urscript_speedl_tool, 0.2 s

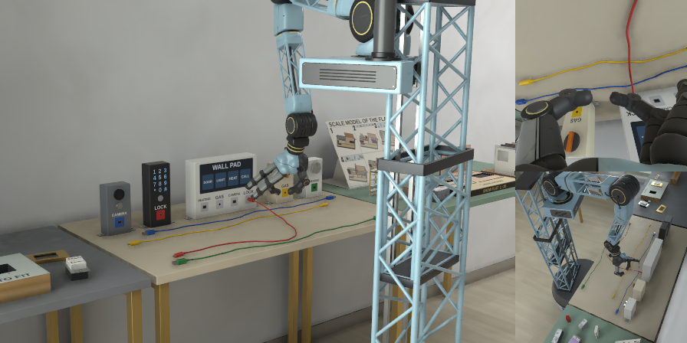R 96 563 2437, -18 92 34, -93 -5 -37, 27, tips 0 -26 158, 30 124 157, 0 24 160, -30 125 157. Base. Camera 638, 0 20 98, 100 -1 0

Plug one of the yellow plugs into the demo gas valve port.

speedl(in_tool([0.008, -0.137, -0.007, 0.26, -0.07, 0.63]), a=5)
rq_move(210)
set_thumb([0.000, 0.000, 0.000])
set_index([0.000, 0.000, 0.000])
set_middle([0.000, 0.000, 0.000])
set_ring([0.000, 0.000, 0.000])
set_base([0.000, 0.000, 0.00])
